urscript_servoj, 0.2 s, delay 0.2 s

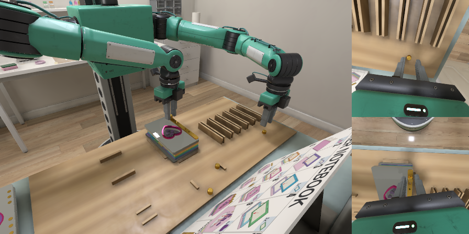R joints 102 19 -108 105 -82 73 -109, 513 -8 74, 0 0 -100, -21 98 0, 22. L joints 82 31 -81 64 82 -91 33, 747 257 60, 0 0 -100, -1 100 0, 27. Torso joints 552. Base. Camera 996 -348 449, -67 50 -55, 60 80 0
servoj([1.7874, 0.3255, -1.8918, 1.8336, -1.4352, 1.2761, -1.9017]) # right
rq_move(203) # right
servoj([1.4322, 0.5411, -1.4158, 1.1208, 1.4274, -1.5897, 0.5813]) # left
rq_move(193) # left
set_torso([0.552])
set_base([0.000, 0.000, 0.0000])

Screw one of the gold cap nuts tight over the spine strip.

servoj([1.7704, 0.3286, -1.8697, 1.8322, -1.4503, 1.3005, -2.4812]) # right
servoj([1.4328, 0.5411, -1.4157, 1.1211, 1.4277, -1.5906, 0.5815]) # left
